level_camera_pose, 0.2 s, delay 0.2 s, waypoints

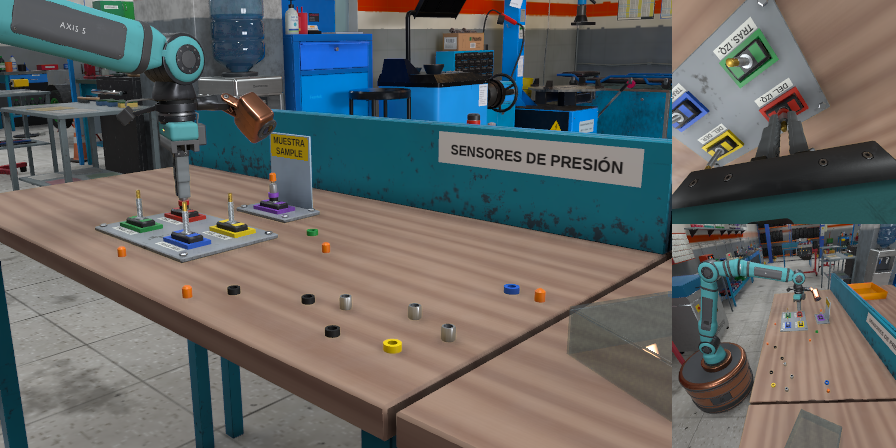R -275 238 1189, 0 100 0, -40 0 92, 12. Camera 296, -1 25 97, 100 2 0
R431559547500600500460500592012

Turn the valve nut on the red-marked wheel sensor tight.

R431560547500600500554500584000
